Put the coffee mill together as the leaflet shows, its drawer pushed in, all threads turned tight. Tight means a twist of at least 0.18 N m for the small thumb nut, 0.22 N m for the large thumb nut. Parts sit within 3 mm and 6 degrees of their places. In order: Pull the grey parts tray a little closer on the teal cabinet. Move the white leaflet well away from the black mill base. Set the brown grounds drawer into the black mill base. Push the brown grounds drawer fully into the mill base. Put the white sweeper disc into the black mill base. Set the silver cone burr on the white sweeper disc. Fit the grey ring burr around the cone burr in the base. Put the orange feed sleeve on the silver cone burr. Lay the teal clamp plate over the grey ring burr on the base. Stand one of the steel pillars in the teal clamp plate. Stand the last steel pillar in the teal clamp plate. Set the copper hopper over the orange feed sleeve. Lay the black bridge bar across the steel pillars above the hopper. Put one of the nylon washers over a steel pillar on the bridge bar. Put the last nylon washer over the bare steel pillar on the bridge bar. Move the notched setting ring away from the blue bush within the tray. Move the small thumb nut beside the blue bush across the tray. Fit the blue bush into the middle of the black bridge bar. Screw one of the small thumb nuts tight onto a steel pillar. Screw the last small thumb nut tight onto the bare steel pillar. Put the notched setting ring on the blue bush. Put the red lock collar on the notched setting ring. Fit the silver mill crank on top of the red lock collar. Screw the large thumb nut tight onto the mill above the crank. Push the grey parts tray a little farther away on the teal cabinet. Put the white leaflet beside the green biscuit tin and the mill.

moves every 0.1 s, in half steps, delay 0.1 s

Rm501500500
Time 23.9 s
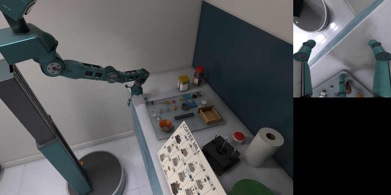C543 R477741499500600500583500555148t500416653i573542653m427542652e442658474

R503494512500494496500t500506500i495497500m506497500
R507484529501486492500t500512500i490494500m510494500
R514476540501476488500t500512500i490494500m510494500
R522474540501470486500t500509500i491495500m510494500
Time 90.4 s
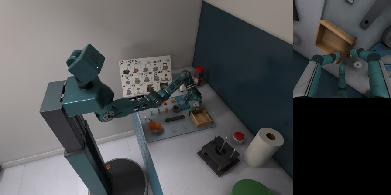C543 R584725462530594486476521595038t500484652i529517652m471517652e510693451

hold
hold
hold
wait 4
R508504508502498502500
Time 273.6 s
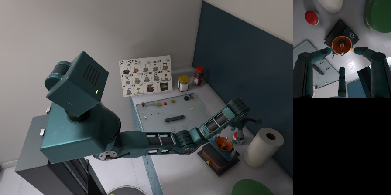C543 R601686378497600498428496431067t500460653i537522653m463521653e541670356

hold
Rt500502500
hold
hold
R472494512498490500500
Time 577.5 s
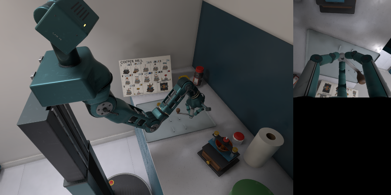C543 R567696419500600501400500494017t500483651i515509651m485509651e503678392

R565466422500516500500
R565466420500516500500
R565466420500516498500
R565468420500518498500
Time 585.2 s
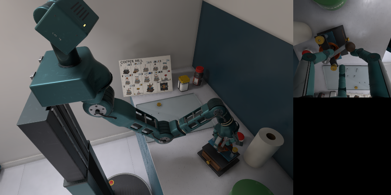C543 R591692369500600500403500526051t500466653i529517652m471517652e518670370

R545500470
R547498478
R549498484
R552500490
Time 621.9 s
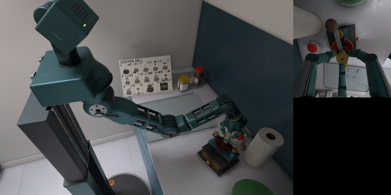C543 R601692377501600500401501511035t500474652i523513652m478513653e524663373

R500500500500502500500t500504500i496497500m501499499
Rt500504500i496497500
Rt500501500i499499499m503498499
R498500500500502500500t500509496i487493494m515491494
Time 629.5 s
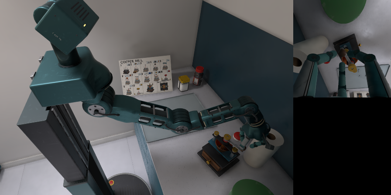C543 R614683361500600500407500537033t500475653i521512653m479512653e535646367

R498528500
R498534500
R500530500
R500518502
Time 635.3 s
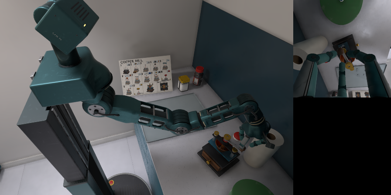C543 R612678359500600500407500536033t500475652i521512653m478512653e535646366

R510522508
R508526506
R504526504
R502528502
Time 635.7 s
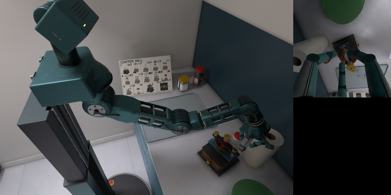C543 R613682360500600499407500536033t500475652i521512653m478512653e535646367

R500528500
R500524500
R498520500
R500512500
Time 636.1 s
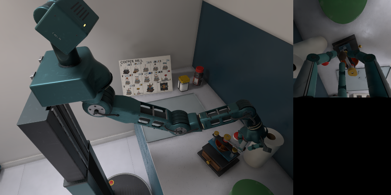C543 R614688360500600500407500536033t500475652i521512653m478512653e534648367

R500506500
hold
hold
Rt500502500i497498500m503498500
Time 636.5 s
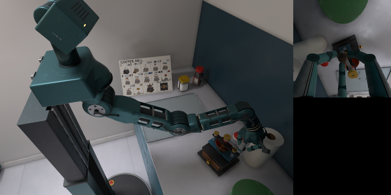C543 R614690360500600500407500536033t500475652i521512653m478512653e533649367

Rt500504500i495497500m505497500
Rt500504500
Rt500504500i495497500m505497500
Rt500504500i495497500m505497500
Rt500504501i499500500m505497500
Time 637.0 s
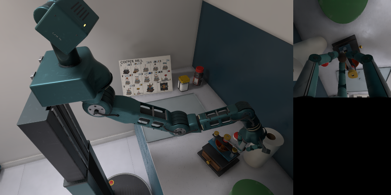C543 R613690360500600500407500536023t500480652i517510653m483510653e533649367

Rt500504500i500500499m501500499
Rt500504498i491495496m508495496
Rt500513493i479488488m519489488
R500500500t500517490i474485484m525486484
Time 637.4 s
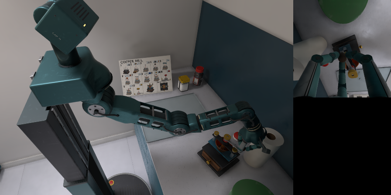C543 R614690360500600500407500536019t500482653i516509653m485509653e533649367

hold
Rt500517491m525486484
Rt500517491i475486484
Rm526486483
Rt500518490i474485483m526485482
R498498498i473485482m527485482
R494498496t500519489m527485481
R492498494i473485481m528484480
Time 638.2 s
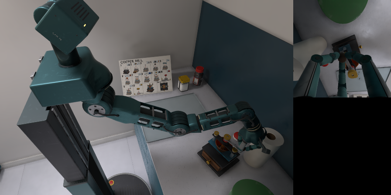C543 R613690360500600500407500536017t500483652i514508652m485508653e533649367

R488498492t500521488i471484480m530483479
R486498493t500523486i469483477m532482476
R484498491m532482476
Rm532482476
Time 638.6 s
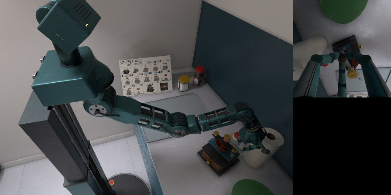C543 R613690360501600500407501536016t500483652i514508652m485508653e532651366

Ri470483478m532482476
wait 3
R488498492t500512494i484491491m518490490
R490498494t500499500i499500500m501500500
R492498494i501500500m499500500
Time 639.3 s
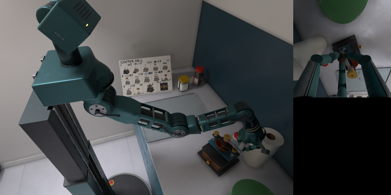C543 R613690360501600500407501536017t500483652i514508652m485509653e532651366

R494500496t500499500i501501500m499501500
R500502498t500500499i503502500m499500499
R504498502t500499499m499501499
R504476502t500495499i506504500m495503499
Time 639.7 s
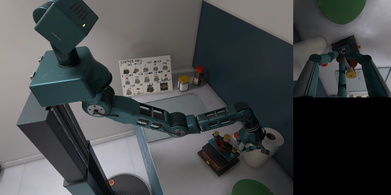C543 R612690359500600500407500536022t500479653i515508652m482510653e532651366

R502454500t500494500
R498448500t500497501m497502500
R496458500
R500474500i501501500
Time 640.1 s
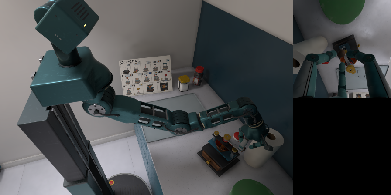C543 R613682360500600500407500536033t500474652i520512652m478513652e534647366

R502490500
hold
hold
hold
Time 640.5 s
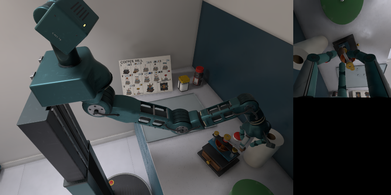C543 R613679360500600500407500536033t500475653i521512652m478513653e535646366

hold
R472498497506506492500
R444500494511512484500
R424518493517514479500
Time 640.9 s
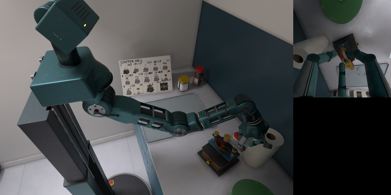C543 R609678360504600502408503539033t500475653i521512652m478513653e533649366

R418534493521516479500
R422558499521518479500
R432578505521518479500
R440590508523516481500
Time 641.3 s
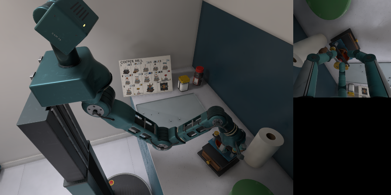C543 R593687359522596515415512551033t500475653i521512652m478513653e516672363

R444590508521516481500
R446592510521516481500
R446592510521516481500
R448592510521516481500
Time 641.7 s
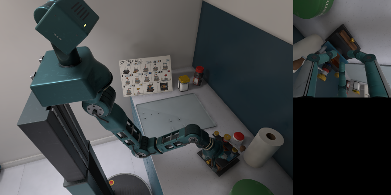C543 R582707362539588527424514563033t500475653i521512652m478513653e491689363

R452592512521514481500
R456592512519514481500
R462586511515512483500
R484570513510508490500
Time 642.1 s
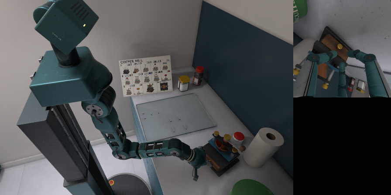C543 R572727364553577534433514573033t500475653i521512652m478513653e467696365

R507554514
R521530513
R522512511500500500500
R518502511
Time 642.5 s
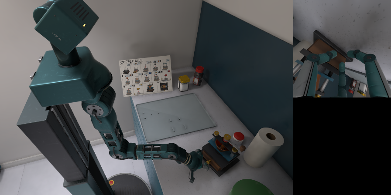C543 R573736367557574535435514575033t500475653i521512652m478513653e463696366

R512500508
hold
hold
R498492500
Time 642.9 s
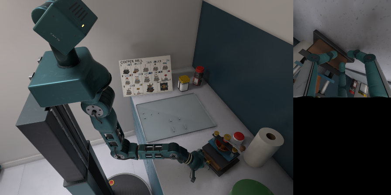C543 R574737367557575535436513576033t500476652i521512652m478513653e465696366

R488484494
R482470491
R484456489
R486454491
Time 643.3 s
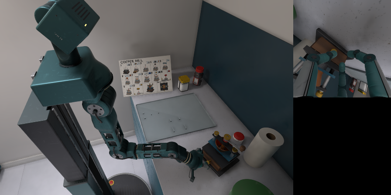C543 R572732366557574535436514575033t500475653i521512652m478513653e463696366

R490462494
R496480498
R500494500
hold
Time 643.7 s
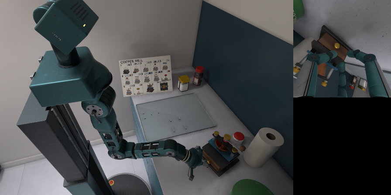C543 R570725365557575535435514575033t500475653i521512652m478513653e462696366

hold
R479500521494492502500t500497500i502501500m498501500
R456500546488484504500t500492500i507504500m493504500
R438500564486478507500t500487500i512507500m489507500
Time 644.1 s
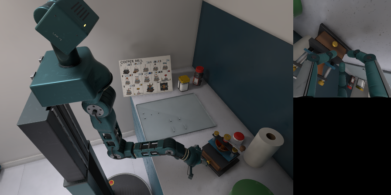C543 R567725368554576535432515572035t500474653i522513652m477513653e460696366

R431500573484476509500t500484500i515509500m486508500
R427502575482474511500t500482500i516509500m484509500
R429502575484474511500t500482500i517510500m484509500
R429502573484474511500t500485500i514508500m486508500
